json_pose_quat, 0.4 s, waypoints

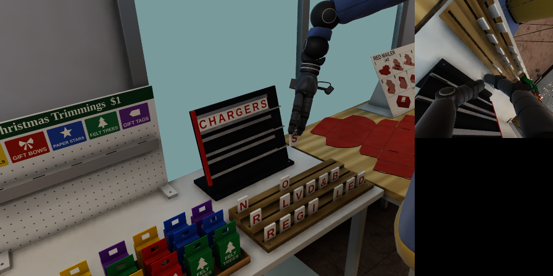R 623 -337 174, -6 46 -89, -56 72 41, 22, tips 0 -9 176, 15 8 177, -15 62 178. Camera 78 490 627, 69 -58 -43, -67 -74 -9
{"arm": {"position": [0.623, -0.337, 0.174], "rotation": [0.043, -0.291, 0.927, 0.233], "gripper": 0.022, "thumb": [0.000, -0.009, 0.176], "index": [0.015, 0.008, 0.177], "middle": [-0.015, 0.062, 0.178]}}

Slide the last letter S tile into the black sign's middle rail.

{"arm": {"position": [0.701, -0.477, 0.188], "rotation": [0.012, -0.269, 0.921, 0.282], "gripper": 0.008, "thumb": [0.000, 0.001, 0.172], "index": [0.015, -0.009, 0.168]}}
